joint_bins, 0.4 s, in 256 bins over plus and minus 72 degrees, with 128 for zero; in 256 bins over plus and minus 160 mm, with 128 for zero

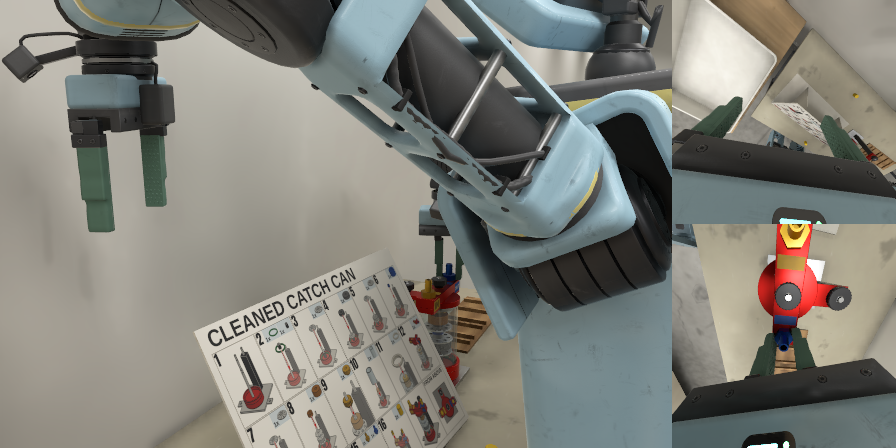R joints 87 68 -79 137 -92 94 -39, 293 -275 186, 0 0 -100, 95 31 0, 23. L joints -20 129 43 98 -55 92 -125, 402 356 411, 0 0 -100, 40 -92 0, 110. Torso joints 517. Base. Camera -50 755 515, 48 -85 -21, -87 -49 -2

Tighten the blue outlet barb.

125 128 132 128 128 129 207 38 128 128 128 128 128 128 128 255 128 128 128 128
